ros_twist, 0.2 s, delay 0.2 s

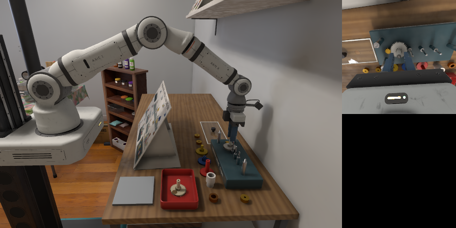R 744 28 907, -1 0 -100, -2 -100 0, 26. Base. Camera 459 -706 1324, 4 92 -39, 100 -4 1

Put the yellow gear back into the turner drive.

twist: {linear: {x: -0.139, y: 0.037, z: 0.081}, angular: {x: 0.00, y: -0.01, z: 0.31}}
gripper: {position: 0.026}
cmd_vel: {linear: {x: 0.000, y: 0.000}, angular: {z: 0.00}}
